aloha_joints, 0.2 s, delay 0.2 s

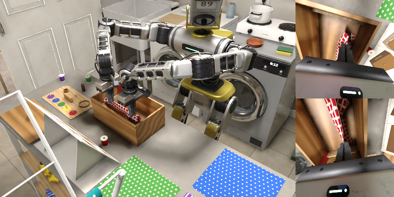R joints 107 47 -109 101 100 -81 -37, 453 -219 114, 0 0 -100, 100 -3 0, 2. L joints 106 -3 -109 71 112 -77 -23, 458 -69 114, 0 0 -100, 100 -2 0, 2. Torso joints 394. Base. Camera 1049 610 852, -57 -56 -59, -67 74 -5
[1.842, -0.055, -1.909, 1.233, 1.951, -1.338, -0.397, 0.02, 1.860, 0.828, -1.904, 1.765, 1.738, -1.418, -0.648, 0.02, 0.394, 0.000, 0.000, 0.000]

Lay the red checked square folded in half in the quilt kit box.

[1.834, -0.041, -1.944, 1.339, 1.929, -1.270, -0.318, 0.03, 1.828, 0.869, -1.925, 1.861, 1.685, -1.374, -0.588, 0.03, 0.396, 0.000, 0.000, 0.000]
